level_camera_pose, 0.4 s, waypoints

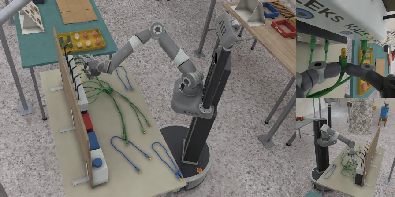R -321 1442 1592, -65 56 51, -23 -79 58, 6, tips 0 -20 158, 30 95 176, 0 9 161, -30 96 176. Base. Camera 2454, 7 73 68, 100 -9 0
R420861648435556551477421558006t500500500i500500500m500500500r500500500 B500500500

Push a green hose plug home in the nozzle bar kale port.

R418861648437557553477421557000t500520487m500470475r500499500
